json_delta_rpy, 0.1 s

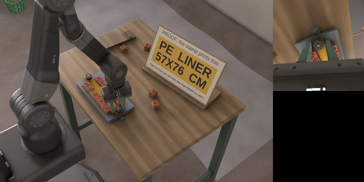R 364 -61 47, 1 0 -100, -96 27 -1, 35. Base. Camera -72 -790 1114, 39 53 -75, 81 -59 0

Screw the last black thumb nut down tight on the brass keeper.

{"arm": {"position": {"x": -0.5, "y": -0.2, "z": 0.4}, "rotation": {"roll": -0.3, "pitch": 0.0, "yaw": 12.9}}}
